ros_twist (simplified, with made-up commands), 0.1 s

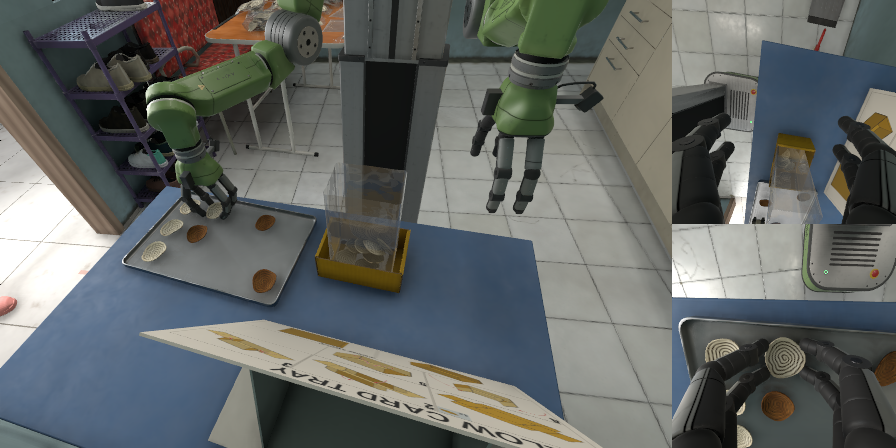R 345 -343 19, 0 0 -100, -5 100 0, 33, tips 19 -23 147, 18 25 147, -18 26 147, -18 -25 147. L 355 227 217, 0 0 -100, 99 15 0, 120, tips 19 68 146, 18 -68 147, -18 -68 147, -18 68 146. Base. Camera 814 107 555, -65 -21 -73, -26 97 -5

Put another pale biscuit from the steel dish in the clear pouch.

right_twist: {linear: {x: 0.000, y: 0.000, z: 0.000}, angular: {x: 0.00, y: 0.00, z: 0.00}}
right_gripper: {position: 0.018}
right_thumb: {thumb_x: 0.000, thumb_y: 0.038, thumb_z: -0.008}
right_index: {index_x: 0.000, index_y: -0.022, index_z: -0.009}
right_middle: {middle_x: 0.000, middle_y: -0.043, middle_z: -0.008}
right_ring: {ring_x: 0.000, ring_y: 0.037, ring_z: -0.018}
left_twist: {linear: {x: 0.000, y: 0.000, z: 0.000}, angular: {x: 0.00, y: 0.00, z: 0.00}}
left_gripper: {position: 0.120}
left_thumb: {thumb_x: 0.000, thumb_y: 0.000, thumb_z: 0.000}
left_index: {index_x: 0.000, index_y: 0.000, index_z: 0.000}
left_middle: {middle_x: 0.000, middle_y: 0.000, middle_z: 0.000}
left_ring: {ring_x: 0.000, ring_y: 0.000, ring_z: 0.000}
cmd_vel: {linear: {x: 0.000, y: 0.000}, angular: {z: 0.00}}
